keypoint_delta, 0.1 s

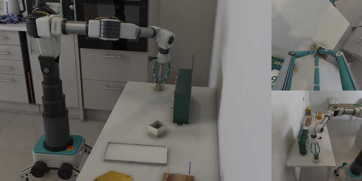R 144 813 1875, -7 97 23, 15 -22 96, 15, tips 0 -14 200, 12 7 200, -12 7 200. Base. Camera 879, 0 42 91, 100 0 0

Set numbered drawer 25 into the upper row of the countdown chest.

R494515504501499504500501496t500500500i500500500m500500500 B500500500
